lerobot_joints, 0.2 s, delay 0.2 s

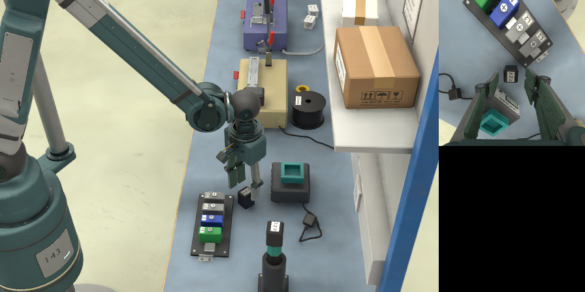R joints -39 23 143 1 90 -36, 542 425 76, -1 1 -100, -97 26 1, 69. Torso joints 108. Camera 1208 -569 1296, -45 60 -66, 82 58 -4
{"j1.pos": -39.3, "j2.pos": 23.1, "j3.pos": 142.7, "j4.pos": 0.9, "j5.pos": 89.8, "j6.pos": -35.7, "grip.pos": 42, "t1.pos": 108.3}

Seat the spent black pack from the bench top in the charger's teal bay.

{"j1.pos": -39.5, "j2.pos": 25.4, "j3.pos": 145.4, "j4.pos": 0.0, "j5.pos": 89.9, "j6.pos": -35.5, "grip.pos": 42, "t1.pos": 108.3}
